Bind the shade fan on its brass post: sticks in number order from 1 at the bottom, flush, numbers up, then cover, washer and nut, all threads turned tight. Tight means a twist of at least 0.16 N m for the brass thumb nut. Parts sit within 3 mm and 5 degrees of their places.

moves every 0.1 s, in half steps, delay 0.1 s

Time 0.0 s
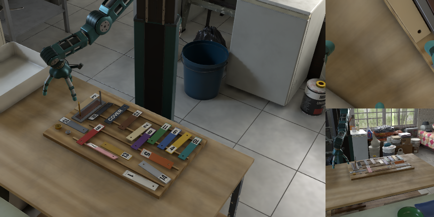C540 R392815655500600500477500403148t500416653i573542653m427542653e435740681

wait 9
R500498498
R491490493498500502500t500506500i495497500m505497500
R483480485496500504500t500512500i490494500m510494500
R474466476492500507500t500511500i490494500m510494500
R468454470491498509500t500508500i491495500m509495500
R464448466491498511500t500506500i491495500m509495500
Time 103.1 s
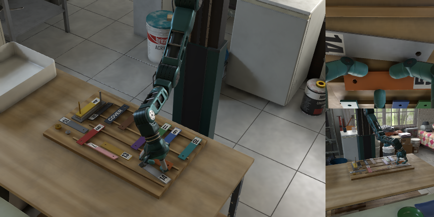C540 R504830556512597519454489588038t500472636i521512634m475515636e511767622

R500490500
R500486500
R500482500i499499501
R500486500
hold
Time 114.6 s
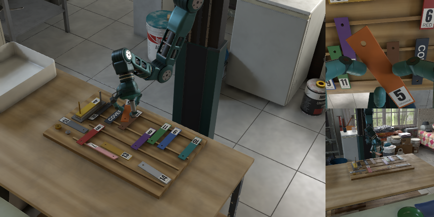C540 R466802607501600500465501594042t500470637i526515637m476514635e500783657

R400500554501522502500
R398500555501532502500
R400500552501542502500
R405504550501542502500
R413508547501532502500
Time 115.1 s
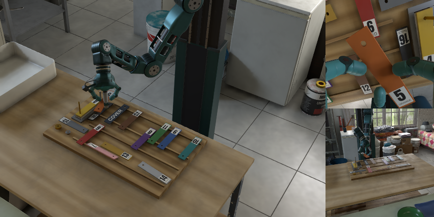C540 R440802621501600500493500600042t500470637i526515637m476514635e489779662

R430508537501518502500
R452508527
R477506512
R491502505
R500500500
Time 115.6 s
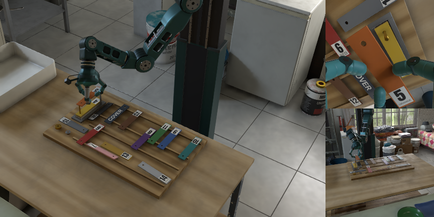C540 R427804629500600500504500600042t500470637i526515637m476514635e484776664

hold
hold
hold
R493504515500502500500
R483508529500504500500
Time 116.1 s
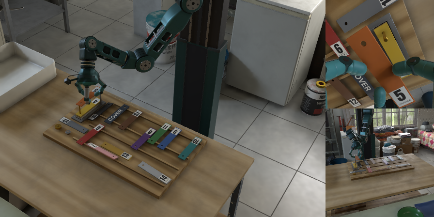C540 R426804630500600500504500600042t500470637i526515637m476514635e484776665

R482508532500506500500
R487504524
R494504513
R498506505
R500512500
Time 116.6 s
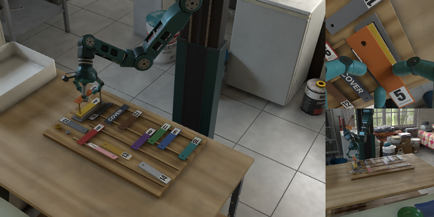C540 R424806635500600500507500600042t500470637i526515637m476514635e483776667

R502516499
R502512499
hold
hold
R500536500
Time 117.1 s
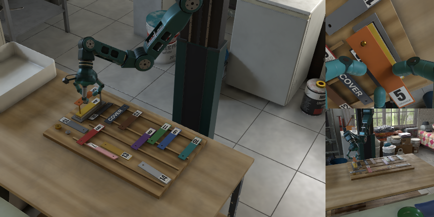C540 R424808635500600500507500600042t500470637i526515637m476514635e484777667

R500570500
R502578499500502500500
R501558497
R502536499500502500500t500500501i497498499m501500500
R500516500t500498502i501500501m497502502
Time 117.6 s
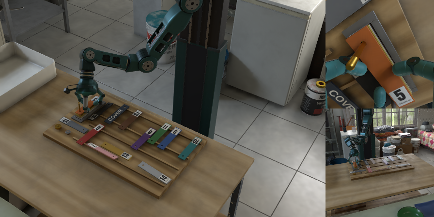C540 R424823635500600500508500600042t500470637i526515637m476514635e488779668

R500504500t500497502i503502502m495503503
Rt500497501i504502502m494503503
Ri504502501
hold
R500494500i501500500
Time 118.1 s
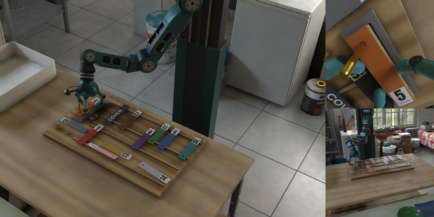C540 R424824635500600500508500600051t500466639i530517638m471517639e488779668

R500474500
R500450500
R500422500
R501406496
R506412468
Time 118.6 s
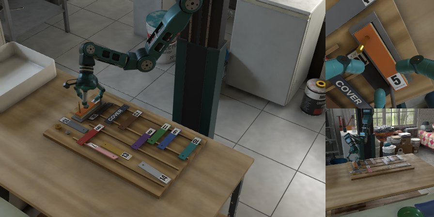C540 R424809635500600500508500600052t500466639i530517638m470517639e484777667

R514432436500502500500
R521462410
R524486394
R524500388
R525504390500502500500
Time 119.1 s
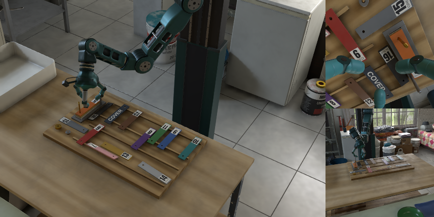C540 R429800609500600501509499600052t500466639i530517638m470517639e483773655

R522518399
R519538415
R512566449
R504586482
R501580502
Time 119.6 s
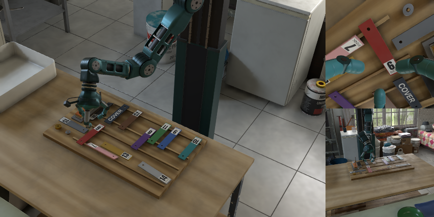C540 R432812595500600501510499599052t500466639i530517638m470517639e486772648

R499558504
R499530503
R500512500
hold
hold
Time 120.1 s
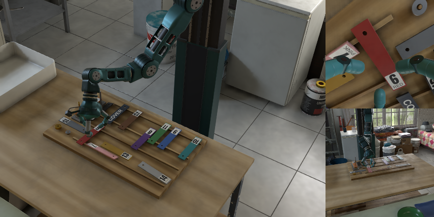C540 R432820595500600500510500599052t500466639i530517638m470517639e488774649

R500520500
R498538501
R500538500
R499526498
R500516500
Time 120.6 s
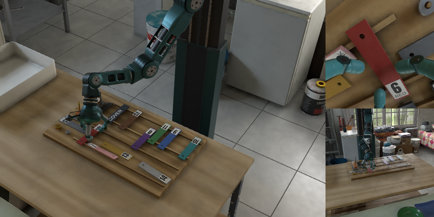C540 R432827595500600500510500599052t500466639i530517638m470517639e488774649

R500510500
R500506500
hold
hold
Rt500503498i497498498m503498498
Rt500505498i495497498m505497498
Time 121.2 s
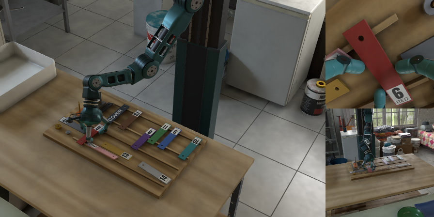C540 R432829595500600500510500599052t500466639i530517638m470517639e488774649

hold
Ri496498499
Ri500500499m504498500
hold
Rt500503500
Rt500502499i498499499m502499498
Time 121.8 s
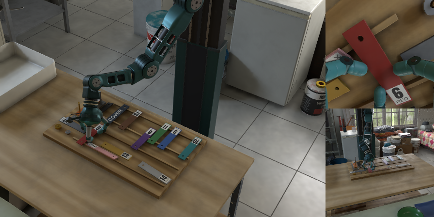C540 R432828595500600500510500599041t500471637i527515636m476514637e488774649

Rt500504498i495497498m504498497
hold
Rm504498498
hold
R500498500
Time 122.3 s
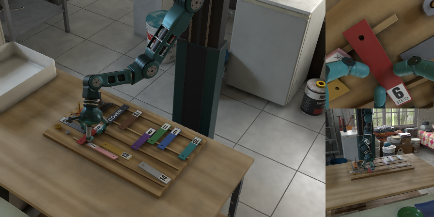C540 R432828595500600500510500599038t500474636i526515636m478513636e488774649

R500482500t500501500m502499499
R500462500i496498499
R500440500
R500424500
R500410500
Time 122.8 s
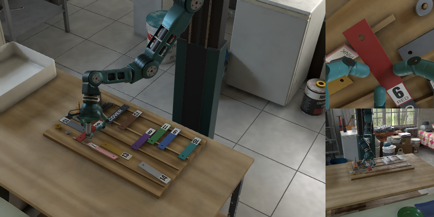C540 R432820595500600500510500599038t500474636i526515636m478513636e487773649

R498406505
R493428534500498500500t500502499i495497498m503498499
R486458569499494498500
R482484593501492497500
R479494598499492498500i494497497
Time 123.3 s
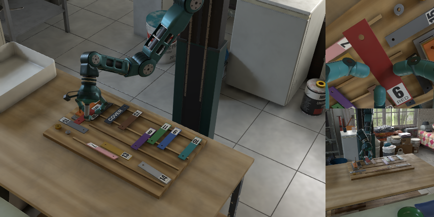C540 R430802604500600499508501600037t500475635i526515637m479512636e484772653

R482506595
R483510584502496499500i495497498
R487512566t500501500m502499499
R491508546
R495506523
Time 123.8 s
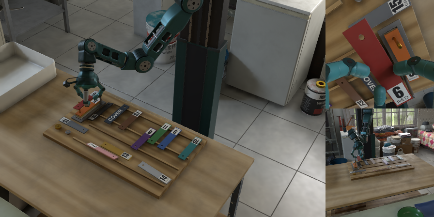C540 R426804625500600500504500600037t500475636i526515637m479512636e483775663

hold
hold
R500500500
R499500504501500502500
R498504526505500509500
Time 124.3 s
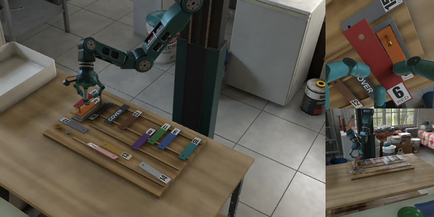C540 R426804627500600500504500600037t500475636i526515637m479512636e483775663

R496510548510500516500
R496510550510500518500
R498508537509500514500
R498506518
R498508507
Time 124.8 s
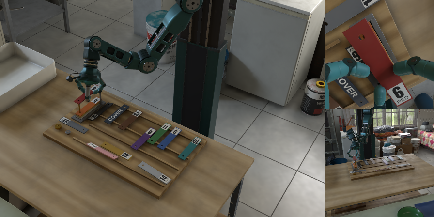C540 R425806637489599507504493600037t500475636i526515637m479512636e488779666

R498512501
R500516500
hold
R502504499
hold
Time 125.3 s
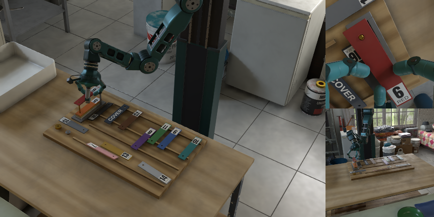C540 R425809637489599507504493600037t500475636i526515637m479512636e489780667

hold
R499534498
R500564500
R503572501500502500500
R502552499499504503500
R502534499t500498500i497498498m499500500
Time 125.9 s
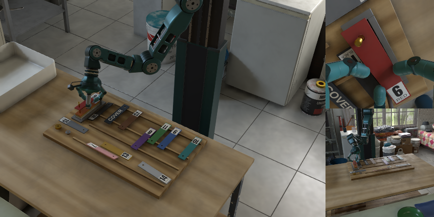C540 R425820637489599508505493600037t500475636i526515637m479512635e493782668

R500516500t500494502i501500500m495503502
Rt500492502i503502501m492504503
Rt500493503m492504503
Rm493504503
hold
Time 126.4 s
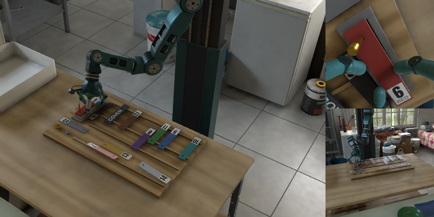C540 R425823637488599507506493600049t500467638i529517638m472516638e494783668

R500496500m499500500
R500476500499500498500
R500452500496500495500
R497424499495500493500
R500410494495500491500
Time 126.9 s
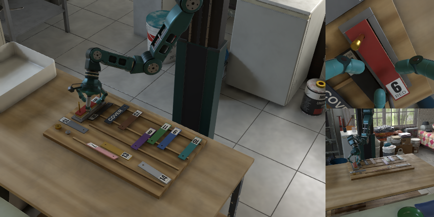C540 R425817637490599506506495600051t500466639i529517638m470517639e490781668

R504416469494494489500
R510438439493486487500
R515472410496478489500
R519496396497474491500
R519510390498474494500
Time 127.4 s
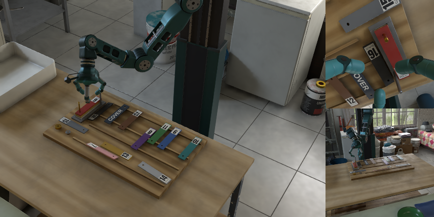C540 R427802623499600501495499600051t500466639i529517638m470517639e482773659

R519512392497474499500
R519512392498474501500
R519512392498474501500
R519512392498474501500
R519514392498474501500
